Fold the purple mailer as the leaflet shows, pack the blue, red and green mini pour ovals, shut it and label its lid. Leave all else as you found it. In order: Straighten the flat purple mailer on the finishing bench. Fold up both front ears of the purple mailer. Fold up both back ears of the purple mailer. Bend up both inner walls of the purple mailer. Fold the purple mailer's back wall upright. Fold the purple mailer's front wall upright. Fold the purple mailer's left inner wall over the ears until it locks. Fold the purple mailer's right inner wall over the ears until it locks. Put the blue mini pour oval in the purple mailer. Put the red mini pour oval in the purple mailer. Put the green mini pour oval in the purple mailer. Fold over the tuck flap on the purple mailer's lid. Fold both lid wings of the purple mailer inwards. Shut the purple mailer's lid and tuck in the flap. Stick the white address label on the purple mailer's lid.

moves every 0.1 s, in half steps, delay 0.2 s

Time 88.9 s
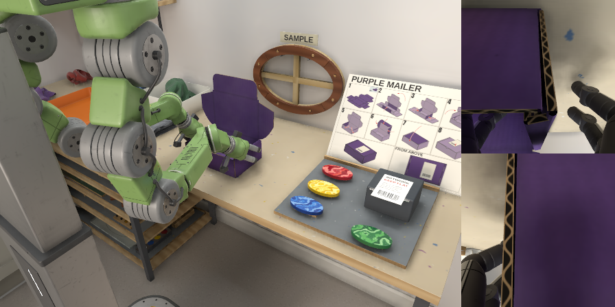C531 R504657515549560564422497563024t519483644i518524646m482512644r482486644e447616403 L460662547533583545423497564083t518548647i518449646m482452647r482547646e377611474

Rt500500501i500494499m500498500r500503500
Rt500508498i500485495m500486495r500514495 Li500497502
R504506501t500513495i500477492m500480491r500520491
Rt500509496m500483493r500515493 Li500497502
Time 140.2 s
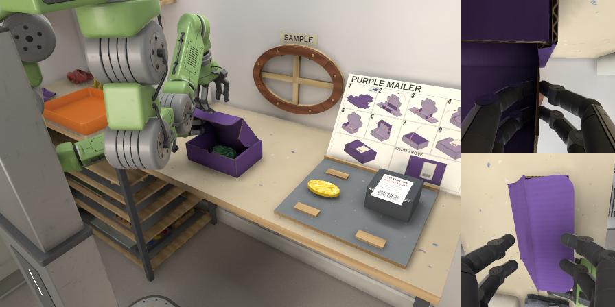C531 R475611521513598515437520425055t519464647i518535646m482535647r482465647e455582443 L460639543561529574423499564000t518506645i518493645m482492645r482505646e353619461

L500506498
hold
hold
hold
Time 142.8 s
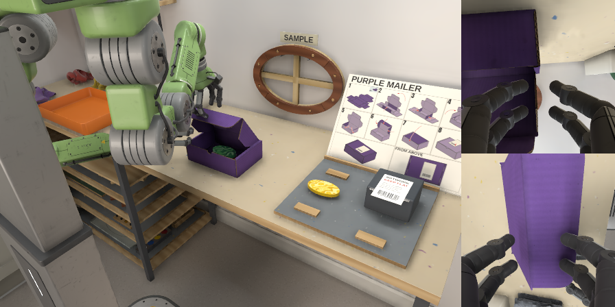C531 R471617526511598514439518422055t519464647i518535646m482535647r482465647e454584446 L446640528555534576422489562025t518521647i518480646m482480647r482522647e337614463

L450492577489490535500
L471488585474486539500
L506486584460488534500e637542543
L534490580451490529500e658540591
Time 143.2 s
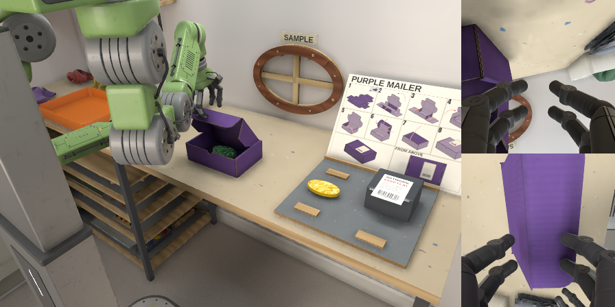C531 R470617526511598514439518422055t519464647i518535646m482536647r482465647e454584446 L435640541543548577423474559026t518521647i518479646m482479647r482521647e340613454

L557492577446490522500e663522626
L570494573445490516500
Rm500499500 L576498570444494508500
L579504567443498500500
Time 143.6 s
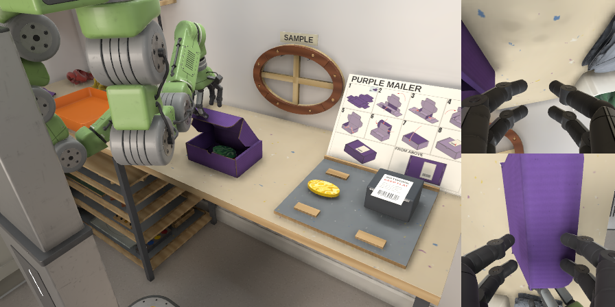C531 R471617526511598514439518423055t519464647i518535646m482536646r482465647e454584446 L442639557527577558423481561026t518521647i518479646m482479647r482521647e369620468

L580510559445500492500
L583516551446502486500
L585530529448506484500
L584544507452510483500
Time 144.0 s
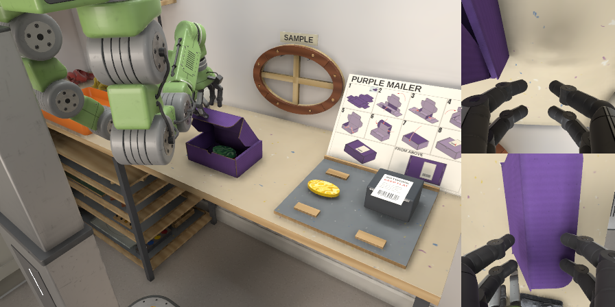C531 R471617526511598514439518423055t519464647i518535646m482536646r482465647e454584446 L459641570527593524422506563026t518521647i518479646m482479647r482521647e394611496

L577556475460512482500
L563558457470512483500
L536540461483508489500
Rm500500501 L515516480
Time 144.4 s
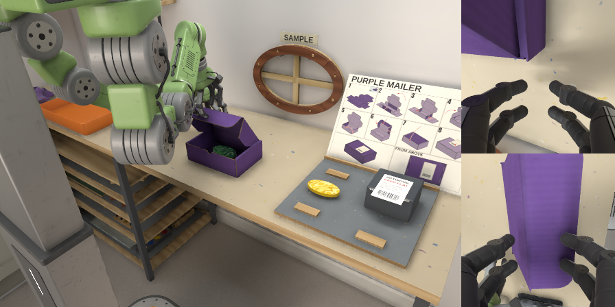C531 R471617526511598514439518422055t519464647i518535646m482536646r482465647e454584446 L476651570538592492429535561026t518521647i518479646m482479647r482521647e405600513

L501504492
hold
hold
Rm500501500
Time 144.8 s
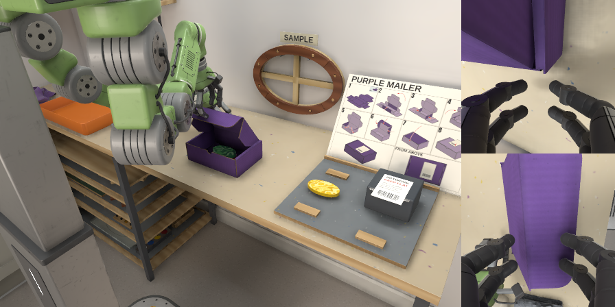C531 R471617526511598514439518423055t519464647i518535646m482535647r482465647e454584446 L479654566541590486432540561026t518521647i518479646m482479647r482521647e406600514

L500500498
L502500498
Rm500501500
L501500496
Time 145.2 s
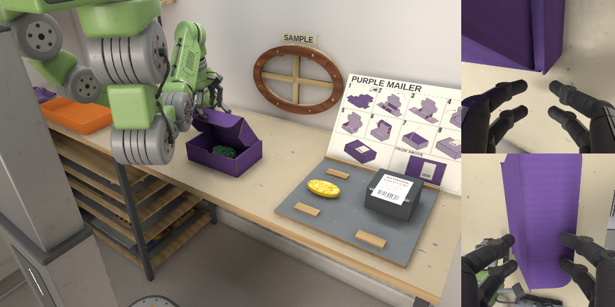C531 R471617526511598513439518422055t519464647i518535646m482535647r482465647e454584446 L480654566541590487432540561026t518521647i518479646m482479647r482521647e406600514

hold
hold
R502504500497500504500 L493498491
R506510501495500505500m500502499 L489498482
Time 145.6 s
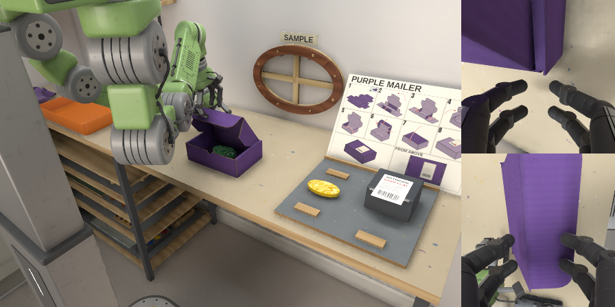C531 R471617526511598514439518423055t519464647i518535646m482535647r482465647e454584446 L480655566541590487432540561026t518521647i518479646m482479647r482521647e406600514

R504520501495500505500 L487498482
R500528498495500503500 L492498487
R498532498m500500501
R499534496502498498500m500499501
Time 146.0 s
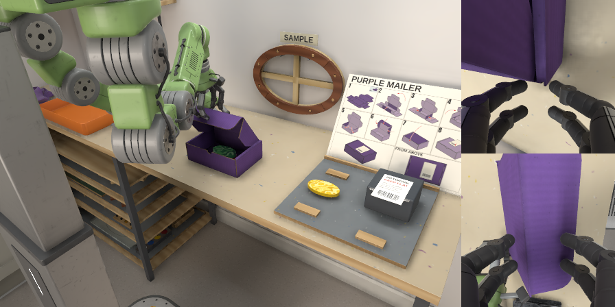C531 R471620526508599510439513422054t519464647i518535646m482536646r482465647e455584447 L478655564541590487432540561026t518521647i518479646m482479647r482521647e404602511

R495538491509500493500
R490544484514500490500i500501501m500499500
R490548484516500488500
R492548487516500488500
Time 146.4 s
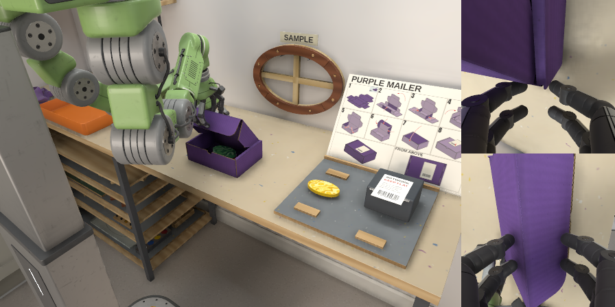C531 R471628525510599513439516422055t519464647i518536646m482537647r482464647e454588445 L478655563541590487432540561026t518521647i518479646m482479647r482521647e404603511

R497546493514500488500i500499500m500498499
R502542500511500492500t500501500m500497499
R504534503507500493500i500498500r500502500
R502528500505500497500t500505499i500492499m500493499r500508499
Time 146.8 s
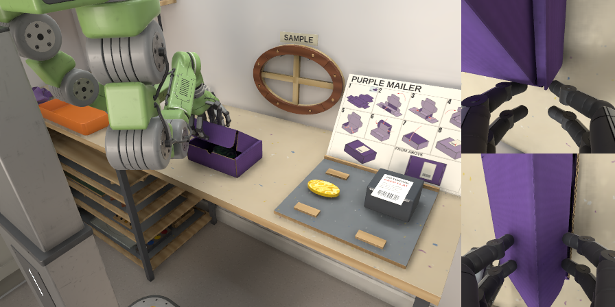C531 R470636524518596523441529424058t519464647i518537647m482538647r482464647e452597437 L477655563541590487432540561026t518521647i518479646m482479647r482521647e404602511

R499524496505500497500t500507499i500489498m500490499r500510499
R497522493505500497500i500489498m500490499r500508499
R497516493
Rt500503500i500494499m500494499
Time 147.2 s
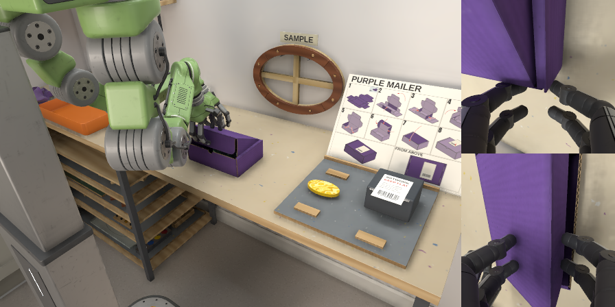C531 R470641524521594527442534426052t519467646i518535646m482535646r482467646e451601433 L478655563541590487432540561026t518521647i518479646m482479647r482521647e404602511

Rt500501500i500497500m500497500r500504500
Rt500500501i500498500m500498500r500502500
Rt500499500i500499500m500499500r500501500
Ri500499500m500499500
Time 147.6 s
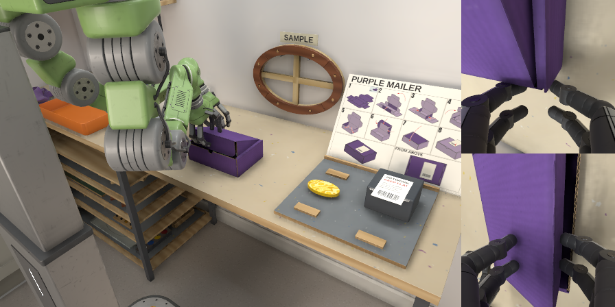C531 R470642524522594528442535426051t519467646i518534646m482535646r482467646e451602432 L478655563541590487432540561026t518521647i518479646m482479647r482521647e404602511

Rt500499500i500499500m500499500r500500501
Ri500499500m500499500 L500498500
Ri500499500m500499500
Rt500499500i500499500m500499500 Li500500501
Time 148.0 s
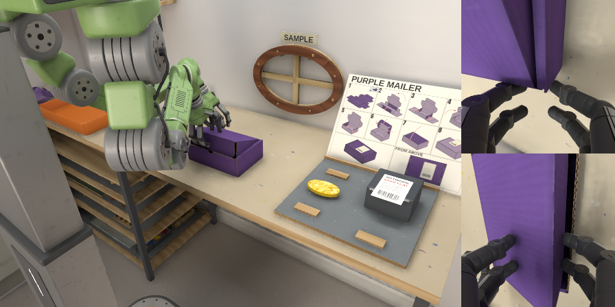C531 R469642524522594527442535426054t519466646i518536647m482536647r482466646e451602432 L478655563541590487432540561026t518521647i518479646m482479647r482521647e404602511

Ri500499500m500499500r500500499 L498498498
hold
R500504498495500503500t500502500i500495499m500496499r500502499
R497508495486500510500t500504500i500492499m500492499r500506500
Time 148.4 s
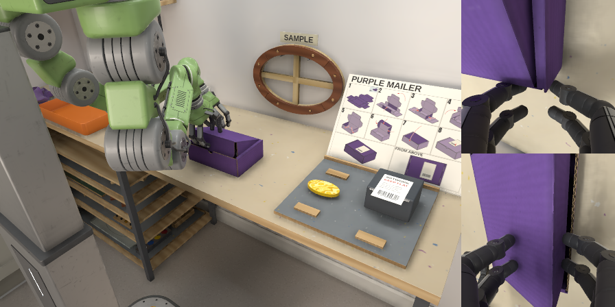C531 R469643524521594527442535426056t519465646i518537647m482538647r482465646e451602432 L478654563541590487432540561026t518521647i518479647m482479647r482521647e404602511

R495512493479500517500t500505500i500490499m500491499r500508500 Li500501499
R495514491475500520500i500492499
R495518491472500522500t500503500i500496500m500496500r500507500
R495520491475500518500t500501500i500498500m500498500r500506500
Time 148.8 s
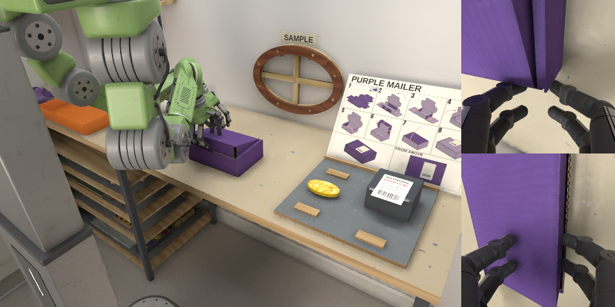C531 R469644523514597518440523423052t519466646i518534646m482535646r482464646e452600435 L478654563541590487432540561025t518521647i518479647m482479647r482521647e404602511

R495520491480500515500t500499500i500499500m500500499r500504500
R495522491486500512500t500502500i500498500m500498500r500506500
R497518493491500507500t500497500i500503500m500503500r500499500
hold
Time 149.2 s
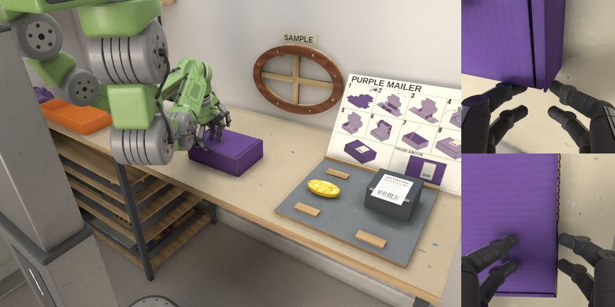C531 R468648521502600503438504421049t519467646i518532646m482533646r482465646e454596443 L478655563541590487432540561025t518521647i518479647m482479647r482521647e404602511

R497508493t500496500
R497496495 Li500499500
R497478493t500497500r500500501
R497456493t500499500r500501501
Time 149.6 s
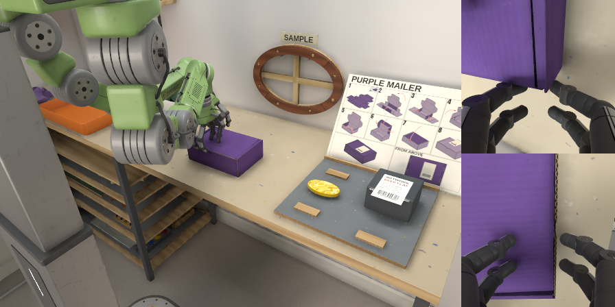C531 R467648521501600501438502421054t519465646i518535646m482535646r482463646e455595444 L478654563541590487432540561025t518521647i518480647m482479647r482521647e404602511

R497454493t500501500
R497474495r500501500
R499492496
L500498498
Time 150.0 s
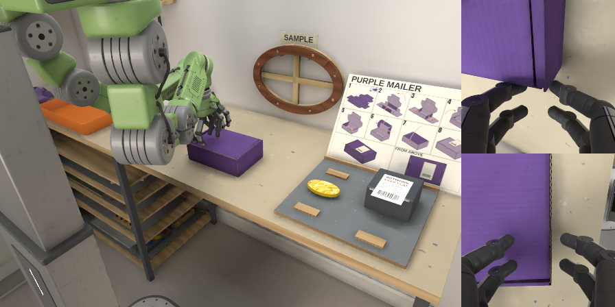C531 R467641520501600500438501421055t519464646i518535646m482535646r482464647e455592444 L478655563541590487432540561026t518521647i518479647m482479647r482521647e404602511

hold
R509494493503512505500t500505500i500495500m500495500r500506500 L498486500t500501500i500499500m500499500r500501500
R529484484508532511500t500511500i500489500m500489500r500511500 L495464505
R544476476512548516500t500511500i500489500m500488500r500511500 L495444509t500501500
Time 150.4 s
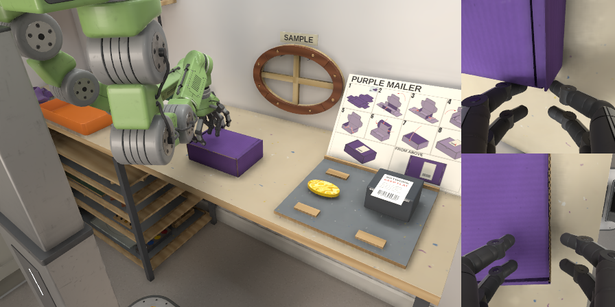C531 R467641520500600500438500422054t519465646i518535646m482535646r482465647e455591445 L478654563541590486432540561026t518521647i518479647m482479647r482521647e404602511

R551474473514556516500t500504499i500494499m500494499r500506498 L492440511
R555476470512556516500t500501500i500499500m500499500r500502500 L492440511
R560478467512556516500t500501500i500498500m500498500r500502500 L490440511
R567482460510556514500t500508499i500489498m500490498r500511498 L489440508
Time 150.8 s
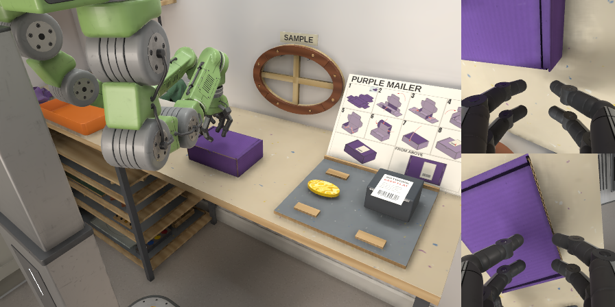C531 R475637516491599510415498447034t519475646i518525646m482525646r482476646e458591438 L476644566541590487432540561028t518522647i518478647m482478647r482522647e404600513

R575484449508558513500t500501500i500499500m500499500r500501500 L487440506
R582488442506554511500t500503499i500495499m500496499r500505499 L482442499500500502500
R586492436505552509500t500498501i500504501m500503501r500496501 L475444492
R587494432501548506500 L468452483499500504500
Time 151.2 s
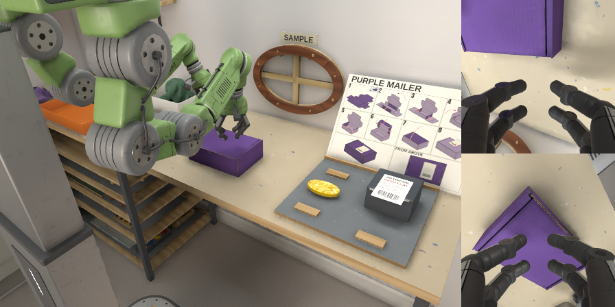C531 R490633508487597522402491485025t519479646i518520646m482520645r482480646e460590430 L474632568541590487432540561028t518522647i518478647m482478647r482522647e405596515

R587496430499546506500m500503501 L463462474499500504500
R587498430499542506500e518510487 L460472468501500506500
R585502430501540506500e522516489 L457480461501500506500
R586500428501542506500 L456484459501500506500
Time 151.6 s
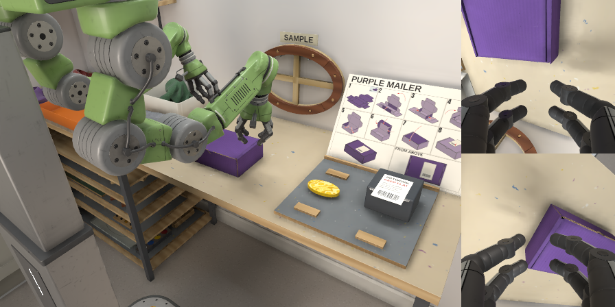C531 R508632494490596527403485518029t519477647i518522646m482522646r482478646e462590423 L467623564539591487430538561028t518522647i518478647m482478647r482522647e402594514

R584498428501542506500 L456490457499498506500
R580500427503542507500 L456494457499500506500
R580498427505542507500 L456494457499500506500
R580500425505542507500 L456494457499500506500
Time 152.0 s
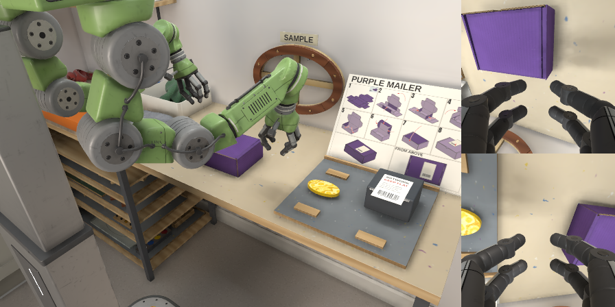C531 R528632478494595532415478548029t519477647i518523646m482523646r482478646e468591420 L457620555535593489428534561028t518522647i518478647m482478647r482522647e396595505

R578500423507542507500 L456494455499500506500
R576498423509544507500 L467496465499500506500
R577498421509544507500 L483498481
R577500419511546508500 L495500493
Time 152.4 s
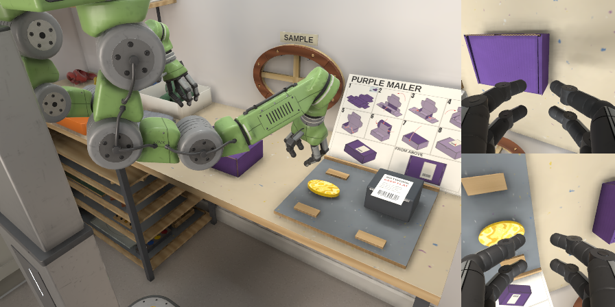C531 R543632464498593537432471567029t519477647i518523646m482523646r482478646e472590417 L450618547532594489427532561028t518522647i518478647m482478647r482522647e391595499

R575500420515548506500
R570502422519550507500
R564502423521552507500
R555502427525552508500
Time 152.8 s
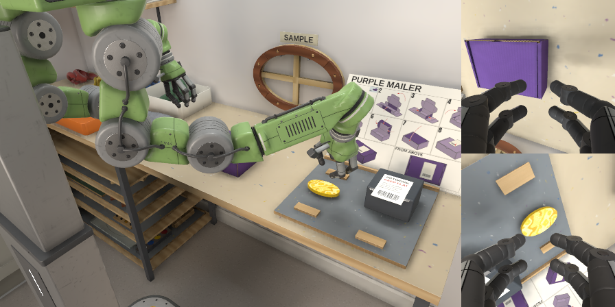C531 R559632448506589546460460582029t519477647i518523646m482523646r482478646e479589412 L449618546531594489427531560028t518522647i518478647m482478647r482522647e390594497

R546502436527552506500
R534504447529552506500
R527504454532550505500
R523506457532548505500
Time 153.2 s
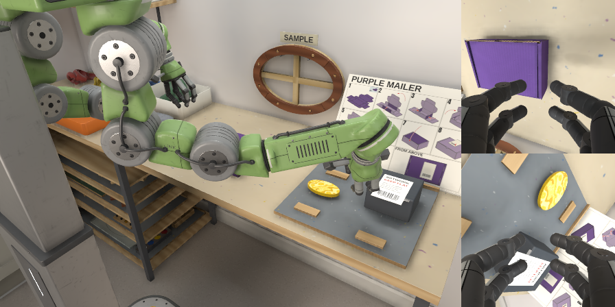C531 R572633434520580557494443582029t519477647i518523646m482523646r482478646e483590406 L449618546531594489427531561028t518522647i518478647m482478647r482522647e390594497

R520506461534548503500
R518506462536550503500
R516506464534550503500
R511504469526538502500
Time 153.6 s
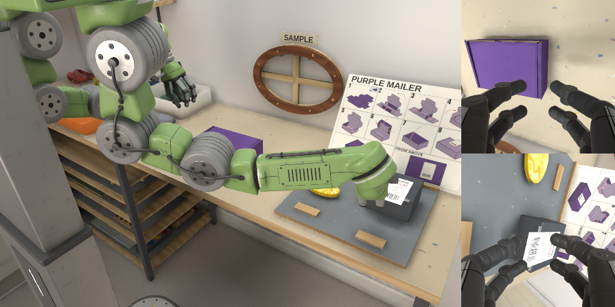C531 R577634426538566564522426563029t519477647i518523646m482523646r482478646e479593402 L449618546531595489427531561028t518522647i518478647m482478647r482522647e390594497

R504502484514520500500
hold
R498498502
hold
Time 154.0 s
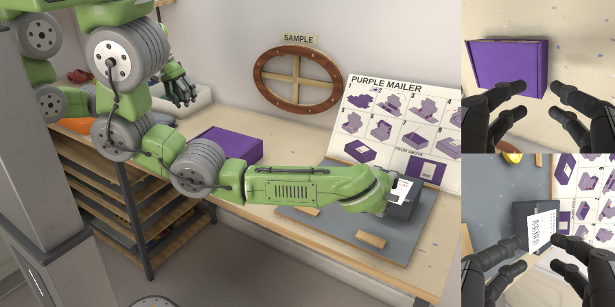C531 R580635421551557564536418544029t519477647i518523646m482523646r482478646e474596402 L449618546531595489427531561028t518522647i518478647m482478647r482522647e390594497

hold
hold
R494496501 L494500499
hold
hold
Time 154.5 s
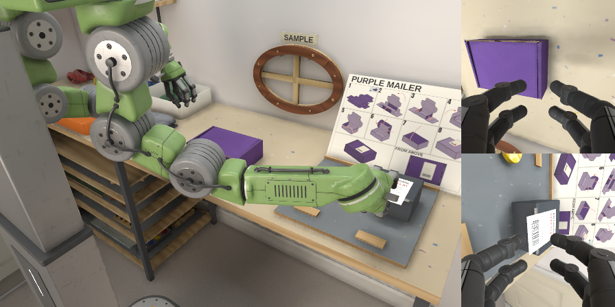C531 R580635421551557564535418545029t519477647i518523646m482523646r482478646e473596402 L449618546531595489427531561028t518522647i518478647m482478647r482522647e390594497

hold
R505516507
R512532514
R508528511
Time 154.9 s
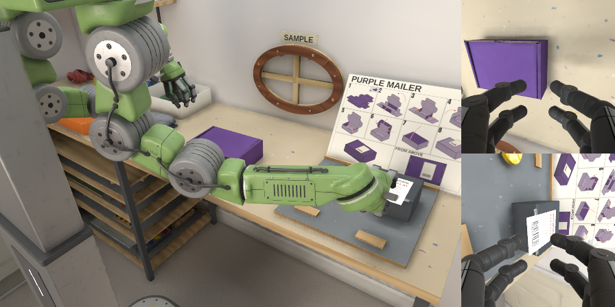C531 R580635421551557564535418545029t519477647i518523646m482523646r482478646e473596402 L448619546531594489427531561028t518522647i518478647m482478647r482522647e390594497

R502510502500500500500
hold
hold
hold
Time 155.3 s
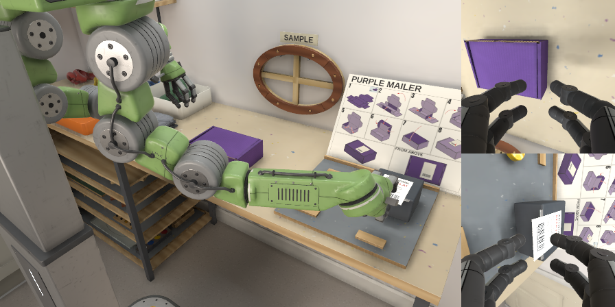C531 R582640423551557564535418545029t519477647i518523646m482523646r482478646e475598402 L449619546531595489427531561028t518522647i518478647m482478647r482522647e390594497

R498496500
R503508505t500505500i500496500m500496500r500504500
R510526512
R519536521t500505500i500496500m500496500r500504500
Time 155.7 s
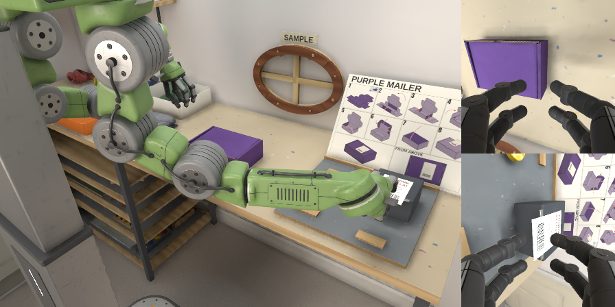C531 R581639423551557564535418545029t519478647i518523646m482523646r482478646e475598402 L448619546531594489427531561028t518522647i518478647m482478647r482522647e390594497

R525528532t500505500i500496500m500496500r500504500
R524516532t500505500i500496500m500496500r500504500
R515504522t500505500i500496500m500496500r500504500
R506498511t500505500i500496500m500496500r500504500
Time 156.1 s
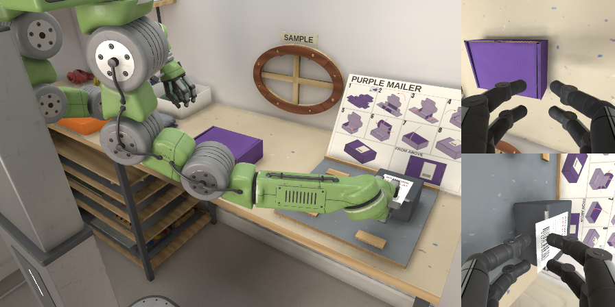C531 R586646428551557564535418545017t519485647i518518646m482518646r482483646e478599402 L448619546531595489427531561028t518522647i518478647m482478647r482522647e390594497

R499496504t500505500i500496500m500496500r500504500
R498494500t500505500i500496500m500496500r500504500
Rt500505500i500496500m500496500r500504500
R498496500t500504500i500496500m500496500r500504500
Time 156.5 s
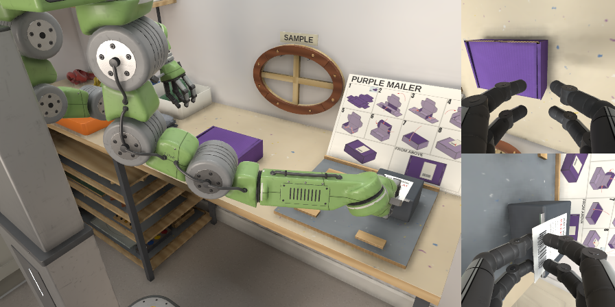C531 R588646431551557564536418545006t519491647i518513646m482513646r482487646e480599403 L448619546531595489427531561028t518522647i518478647m482478647r482522647e390594496

R498496500i500495500m500496500r500504500
Ri500501500m500495500r500504500
Ri500501500m500501500r500504500
Rt500505498i500493497m500495498r500504498
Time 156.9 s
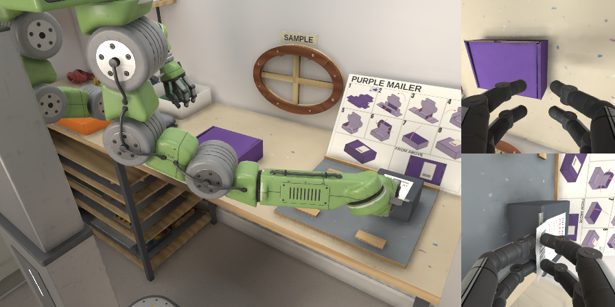C531 R588646431551557564535418545000t519494647i518510647m482509647r482492646e480599403 L448619546531595489427531561028t518522647i518478647m482478647r482522647e390594497

Rt500509496i500485494m500489494r500510495
Rt500512494i500481491m500482491r500513492
Ri500483492m500483492r500512494
hold
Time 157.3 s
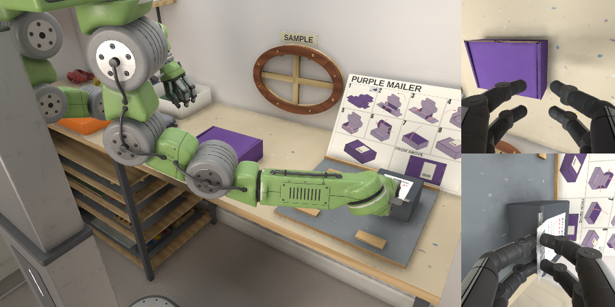C531 R588645431551557564535418545000t519495647i518509646m482509646r482495645e480599403 L448619546531595489427531561028t518522647i518478647m482478647r482522647e390594497

hold
hold
R498488500
R500478502
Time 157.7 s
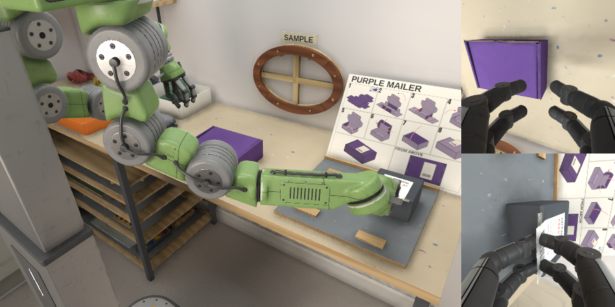C531 R588645431551557564535418545000t519496646i518508646m482508646r482495645e480599403 L448619546531595489427531561028t518522647i518478647m482478647r482522647e390594497

R501466504
R501454506
R503444509
R507434509
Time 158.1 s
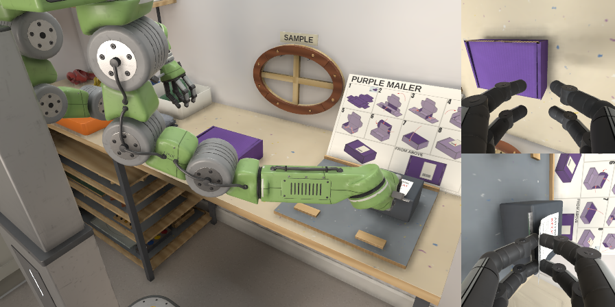C531 R589641432551557564535418545000t519497646i518508646m482507646r482495645e480598403 L448619546531595489427531561028t518522647i518478647m482478647r482522647e390594496

R508424511
R510416516
R511414518
R509420524497498504500
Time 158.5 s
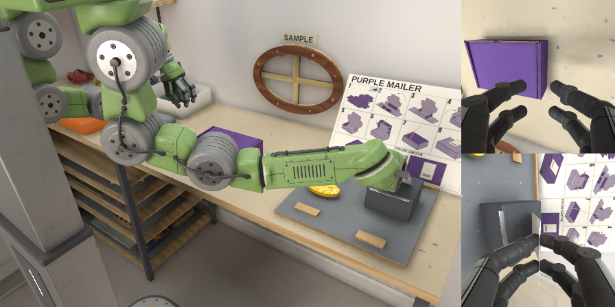C531 R590627434551557564536418545000t519497646i518508646m482507646r482495645e481594404 L448619546531595489427531561028t518522647i518478647m482478647r482522647e390594497

R496448550483498516500
R480480580466498527500
R465496598459500530500
R453502600461500529500
